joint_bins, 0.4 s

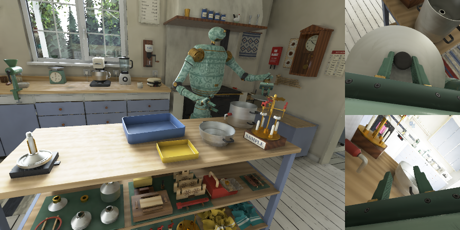R joints -18 23 -10 102 75 37 52, 428 -357 138, 97 -26 0, -14 -54 83, 46. L joints 35 39 -28 88 102 -76 155, 543 208 215, 35 -67 -66, -89 -46 -1, 35. Torso joints 435. Base. Camera 1191 -1419 529, -72 60 -35, 62 78 5

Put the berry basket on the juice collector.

134 117 149 138 197 128 103 106 128 128 128 128 128 128 128 58 128 128 128 128
